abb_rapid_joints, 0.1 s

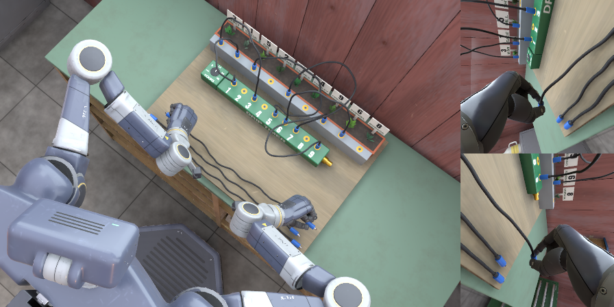R joints 42 91 -118 120 30 -98 69, 441 -272 85, 5 -70 -71, 100 7 1, 1, tips 15 36 124, 16 59 126, 7 45 63, -10 42 56, -22 41 51. L joints 25 96 -118 117 46 -102 79, 431 213 89, 0 69 -72, -100 4 3, 1, tips 15 -35 124, 16 -58 126, 7 -45 63, -10 -42 56, -22 -41 51. Torso joints 588. Base. Camera 170 -211 1363, 21 17 -96, 64 -77 1
T_ROB_R: MoveAbsJ [41.6,90.9,-117.8,120.2,29.8,-98.3,69.1], vmax, fine, tool0;
T_ROB_R: g_MoveTo 1.3;
T_ROB_R: Set_thumb [14.8,35.6,124.5];
T_ROB_R: Set_index [15.6,58.7,126.1];
T_ROB_R: Set_middle [6.9,45.1,62.8];
T_ROB_R: Set_ring [-10.3,41.6,56.5];
T_ROB_R: Set_little [-21.7,41.5,51.2];
T_ROB_L: MoveAbsJ [25.0,96.3,-117.9,116.5,45.8,-102.0,79.5], vmax, fine, tool0;
T_ROB_L: g_MoveTo 1.5;
T_ROB_L: Set_thumb [14.8,-35.0,124.3];
T_ROB_L: Set_index [16.2,-57.9,125.8];
T_ROB_L: Set_middle [6.8,-45.0,63.0];
T_ROB_L: Set_ring [-10.1,-41.7,56.4];
T_ROB_L: Set_little [-21.8,-41.5,51.3];
Set_torso [588.2];
Set_base [0.0,0.0,0.0];

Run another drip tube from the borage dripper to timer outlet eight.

T_ROB_R: MoveAbsJ [50.4,97.5,-105.4,124.3,40.6,-91.8,64.2], vmax, fine, tool0;
T_ROB_R: g_MoveTo 0.0;
T_ROB_R: Set_thumb [15.6,43.9,122.3];
T_ROB_R: Set_index [16.7,50.0,123.6];
T_ROB_R: Set_middle [6.9,45.1,63.8];
T_ROB_R: Set_ring [-10.6,42.9,56.8];
T_ROB_R: Set_little [-21.1,40.8,51.5];
T_ROB_L: MoveAbsJ [29.5,102.3,-104.9,119.2,55.0,-98.7,74.5], vmax, fine, tool0;
T_ROB_L: g_MoveTo 0.0;
T_ROB_L: Set_thumb [15.8,-45.0,121.3];
T_ROB_L: Set_index [17.7,-48.7,122.8];
T_ROB_L: Set_middle [6.7,-45.0,62.7];
T_ROB_L: Set_ring [-10.5,-42.9,55.8];
T_ROB_L: Set_little [-21.4,-41.3,51.6];
Set_torso [587.0];
